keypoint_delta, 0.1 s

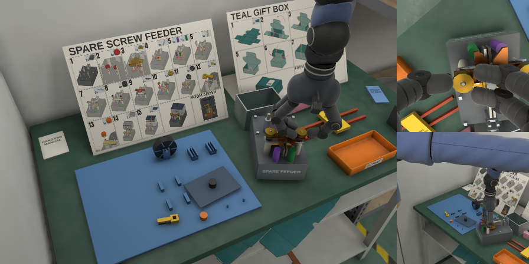R 254 599 626, 0 100 -1, -97 1 24, 22, tips 0 -23 159, 15 21 160, -15 21 160. Base. Camera 734, 0 69 73, 100 0 0

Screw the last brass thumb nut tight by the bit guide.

R501500501494499515501499483t500500500i500501500m500500500 B500500500
